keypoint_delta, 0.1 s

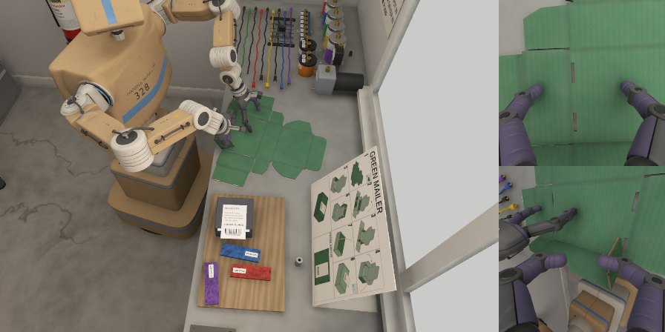R -50 1010 808, 25 82 51, -21 56 -80, 35, tips 0 -26 130, 0 25 131. L 37 1084 928, 39 92 -11, -29 0 -96, 101, tips 0 58 145, 0 -59 146. Base. Camera 1101, 1 84 54, 100 -2 0

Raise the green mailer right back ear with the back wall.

R519480479512520470507504477t500503500i500495500 L500512501498503506496501497t500499501i500503501 B500500500
